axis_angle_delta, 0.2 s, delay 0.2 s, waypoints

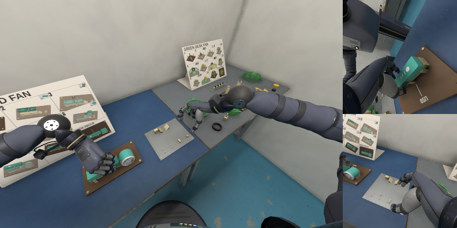R 441 -81 122, -24 40 -89, 84 54 2, 62, tips 15 8 124, 24 85 125, 6 85 125, -10 40 66, -21 39 59. L 314 225 47, 24 -39 -89, 85 53 0, 23, tips 15 -20 124, 15 -73 125, 6 -43 74, -10 -40 66, -21 -39 59. Base. Camera 131 -3 503, 70 -3 -72, -4 -100 0

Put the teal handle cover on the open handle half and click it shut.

right position: 0.0 0.0 0.0; rotation: -0.05 0.90 -0.44 0.8; gripper: 6.2; thumb: -0.1 0.0 0.0; index: 0.0 0.0 0.0; middle: 0.0 0.0 0.0; ring: 0.0 0.1 -0.1; little: -0.1 0.0 0.0
left position: -0.1 -0.1 0.0; rotation: 0.28 -0.91 0.32 0.3; gripper: 2.2; thumb: 0.0 -0.2 0.1; index: 0.0 -0.3 0.1; middle: 0.0 0.0 0.1; ring: 0.0 0.0 0.0; little: 0.0 0.0 0.0
base: 0.0 0.0 -0.1
